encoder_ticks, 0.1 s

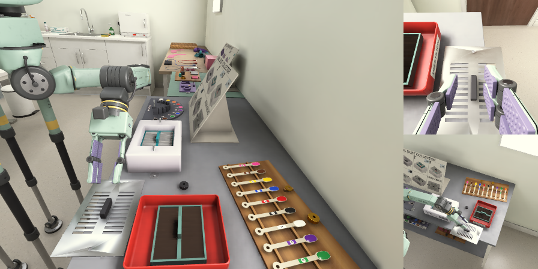R joints -48 85 78 131 87 57 -1, 592 -271 94, 10 -70 -71, -99 -14 0, 35. Torso joints 597. Base. Camera 828 -601 415, -5 86 -50, 99 9 5
1497,3014,2940,3544,3035,2698,2034,35,597,0,0,2048

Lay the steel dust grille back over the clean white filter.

1520,3003,2977,3545,3088,2674,2008,35,597,0,0,2048
